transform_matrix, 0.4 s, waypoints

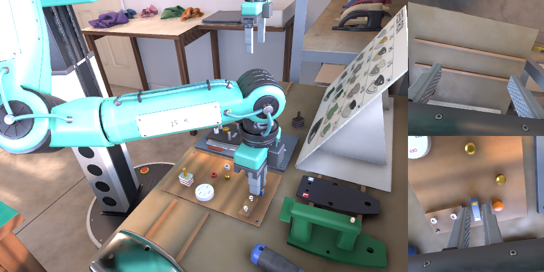R 527 -392 832, 0 -1 -100, 40 92 -1, 17. L 516 43 987, -1 0 -100, 33 94 0, 91. Base. Camera 528 -794 1254, -20 79 -58, 98 17 -11
right matrix: -0.916 0.402 -0.005 0.527 0.402 0.916 -0.005 -0.392 0.002 -0.007 -1.000 0.832; gripper: 0.017
left matrix: -0.945 0.328 -0.009 0.516 0.328 0.945 0.003 0.043 0.010 0.000 -1.000 0.987; gripper: 0.091
base: 0.000 0.000 0.000

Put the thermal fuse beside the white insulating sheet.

right matrix: -0.917 0.399 -0.003 0.527 0.399 0.917 -0.005 -0.392 0.001 -0.006 -1.000 0.828; gripper: 0.008
left matrix: -0.945 0.328 -0.009 0.516 0.328 0.945 0.003 0.044 0.010 0.000 -1.000 0.987
